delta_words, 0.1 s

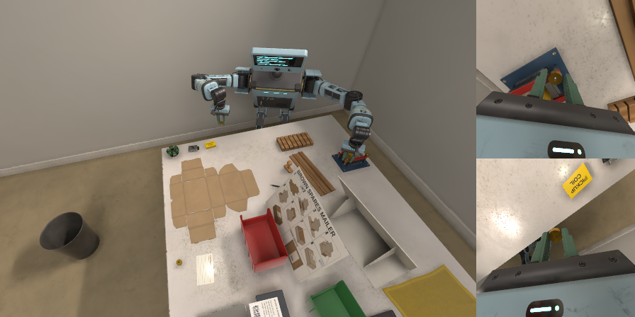R -138 951 1145, 1 100 -1, -98 1 18, 25. L 610 1030 873, 0 100 -1, -89 0 46, 32. Base. Camera 1107, -2 75 66, 100 3 0

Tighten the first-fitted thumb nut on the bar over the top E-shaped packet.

R right 0 close 25 L right 1 ccw 29 B500500500
